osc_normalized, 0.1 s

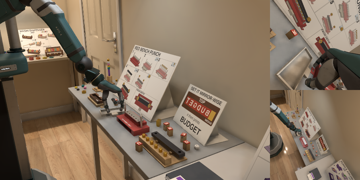R 431 503 35, 31 -7 -95, 22 97 0, 27, tips 15 18 124, 15 76 125, 6 44 74. Base. Camera 1389 96 474, -83 45 -32, 48 88 -3

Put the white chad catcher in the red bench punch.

[-0.001, 0.001, -0.031, 0.000, 0.000, 0.000, 0.44, 0.000, 0.000, 0.000, 0.000, 0.000, 0.000, 0.000, 0.000, 0.000, 0.000, 0.000, 0.000]
